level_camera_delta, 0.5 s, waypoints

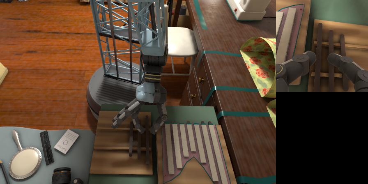R 48 628 283, -8 69 -71, -99 -11 1, 21, tips 0 -23 176, 30 124 157, 0 21 178, -30 125 157. Camera 706, 1 81 58, 100 -2 0

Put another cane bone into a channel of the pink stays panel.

R423508474501500497499t500500499i500500500m500501500r500501500
